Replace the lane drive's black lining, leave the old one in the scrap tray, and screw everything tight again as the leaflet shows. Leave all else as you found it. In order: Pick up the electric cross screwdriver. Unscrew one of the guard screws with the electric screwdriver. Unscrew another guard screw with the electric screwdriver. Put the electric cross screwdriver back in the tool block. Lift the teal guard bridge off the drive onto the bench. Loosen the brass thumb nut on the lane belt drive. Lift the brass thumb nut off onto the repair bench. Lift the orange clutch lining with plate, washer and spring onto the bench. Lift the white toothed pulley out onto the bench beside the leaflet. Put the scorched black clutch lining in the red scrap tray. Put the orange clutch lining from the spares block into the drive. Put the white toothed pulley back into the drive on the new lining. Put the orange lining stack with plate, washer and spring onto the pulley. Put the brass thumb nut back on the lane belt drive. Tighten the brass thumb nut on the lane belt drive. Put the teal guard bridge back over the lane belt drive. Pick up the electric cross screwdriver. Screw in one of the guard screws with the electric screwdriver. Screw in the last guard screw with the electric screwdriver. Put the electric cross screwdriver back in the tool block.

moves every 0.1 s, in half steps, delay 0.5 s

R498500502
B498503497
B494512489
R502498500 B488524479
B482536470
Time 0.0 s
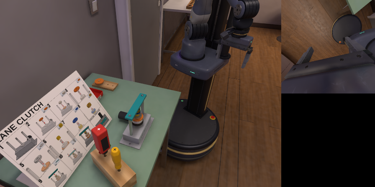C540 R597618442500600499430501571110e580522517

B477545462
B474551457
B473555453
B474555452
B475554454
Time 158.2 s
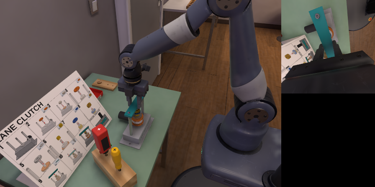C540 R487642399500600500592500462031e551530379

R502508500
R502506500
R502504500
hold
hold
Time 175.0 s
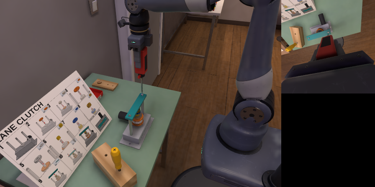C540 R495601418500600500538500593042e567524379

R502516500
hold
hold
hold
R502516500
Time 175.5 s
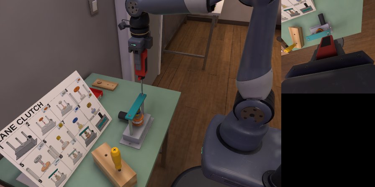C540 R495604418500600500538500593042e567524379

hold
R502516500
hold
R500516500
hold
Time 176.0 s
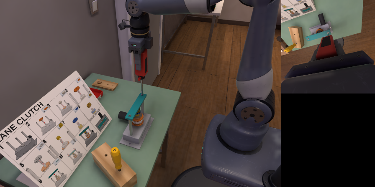C540 R495604418500600500538500593042e567524379

R502516500
R502516500
hold
hold
hold
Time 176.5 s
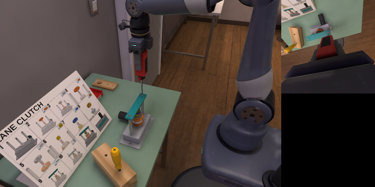C540 R495604418500600500538500593042e567524379

hold
R502516500
hold
hold
hold
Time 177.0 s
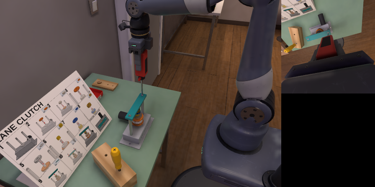C540 R495605418500600500538500593042e567524379

hold
hold
R500514500500502498500
hold
hold
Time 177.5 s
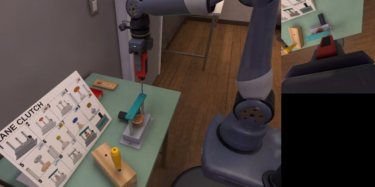C540 R495605418499600500538500593041e567524379

R502514500
hold
R502506500500502498500
R502496500500496498500
R502486500500494500500
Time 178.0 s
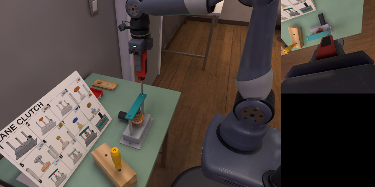C540 R495605418500600500537500593042e567524379

R502476500500494500500
R502476500500496500500
hold
hold
R502496500
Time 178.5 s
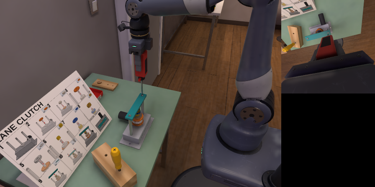C540 R495605418500600500535500594042e567525379

R504484503
R505474509
R511486522500502500500
R515508535
R518538541500502500500
R516562539500504500500
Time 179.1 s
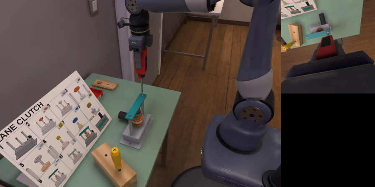C540 R495602418500600500532500595042e567524379

R516578531500506500500
R511588522
R508590511500504500500
R505582505500504500500
R504562503500504500500
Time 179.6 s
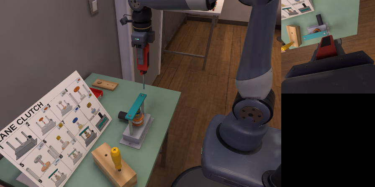C540 R498603425500600500533500594042e567525381

R502542500
R499520492
R496504483
R494496483
R496496485
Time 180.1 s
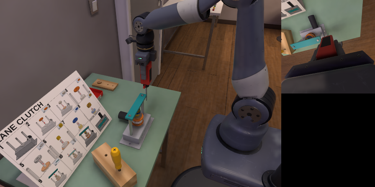C540 R500624430500600500537500593042e561528387

R496498487
R497498491
R499496496
R500496498
hold
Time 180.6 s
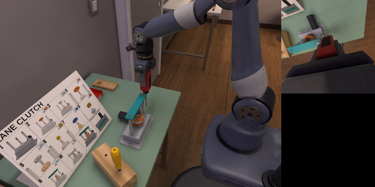C540 R499632428500600500538500592042e558529388

hold
R505494509
R510486518
R510470516500502500500
R503452507500506500500
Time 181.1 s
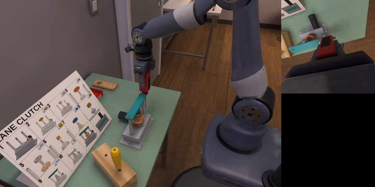C540 R498632426500600500538500593042e558529387

R500424498500508500500
R497402493500510500500
R496390489502510500500
R490390484500510500500
R484396471500510500500
R476408458500510500500
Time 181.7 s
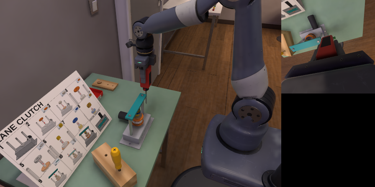C540 R500628429500600500539500592042e560528387

R468442441500510500500
R458474427500510500500
R452502416500510500500
R449520409500510500500
R449528405500512500500
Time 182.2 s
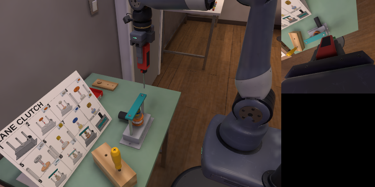C540 R497598425500600500548500588042e567525381

R447528405498512500500
R447524407498510500500
R447526407500510502500
R447526405500512502500
R449528405500512502500
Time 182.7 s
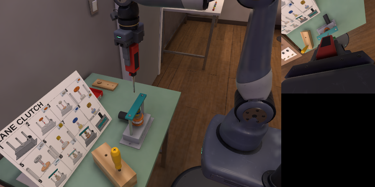C540 R485593405500600501556499583042e564525376

R450534412500510500500
R452546416500510500500
R460566429498510502500
R473578451498510502500
R488570474500508500500
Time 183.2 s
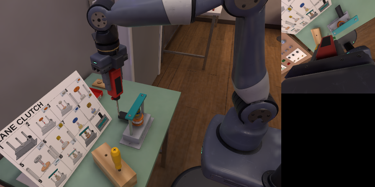C540 R471601379500600500565499576042e553528371

R497552491500506500500
R502526500
R504506503
hold
hold
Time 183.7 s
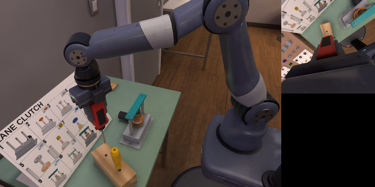C540 R459616358500600500572500569042e540535364

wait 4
R502510502
R502524502
R504528503
R504520503
R504516501
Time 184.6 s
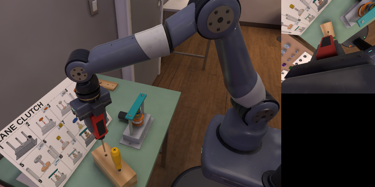C540 R458624357501600500574500568042e537537363

R502516500
R502514500
R504512503
hold
hold
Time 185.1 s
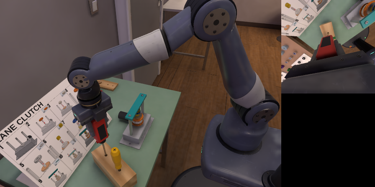C540 R458630357501600500574500568042e536538363

R502496500
hold
R502500500
R502522500
R504544501
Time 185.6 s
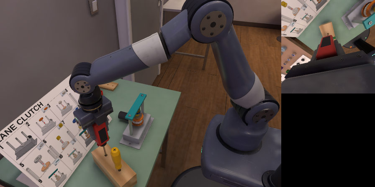C540 R458634357501600500574500568042e534539363

R504550501
R504542501
R502524500
R502508500
hold
hold
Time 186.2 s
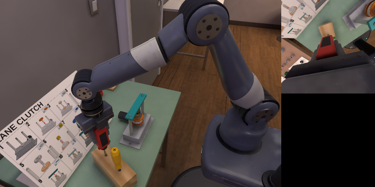C540 R458640357501600500574499568042e532540363

R502500502500500502516
hold
hold
hold
R504490501
R504474501
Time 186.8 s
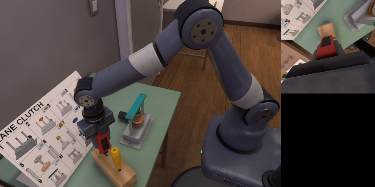C540 R458645357501600500574499568042e530543363

R502450500
R502428500
R502416500
R502412502
R502422502500500500512
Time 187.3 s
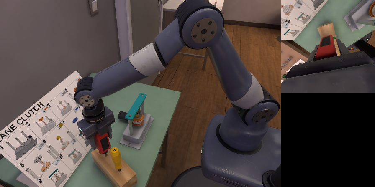C540 R458645357500600500574500568058e530542363

R502440502
R502468500
R502484500
hold
hold
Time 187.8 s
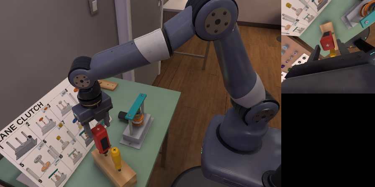C540 R458627357500600500574500568058e537537363

hold
hold
hold
hold
hold
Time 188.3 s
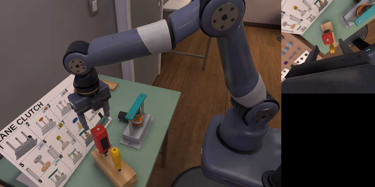C540 R458618357500600500574500567070e539535363

hold
hold
hold
hold
hold
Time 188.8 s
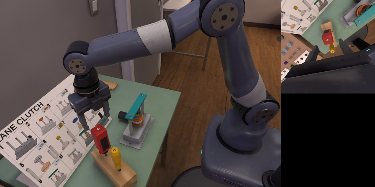C540 R458618357500600500574500567070e539536363

hold
hold
hold
hold
hold
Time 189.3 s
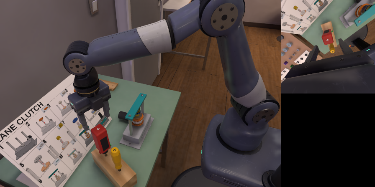C540 R458618357500600500574500567070e539536363

done
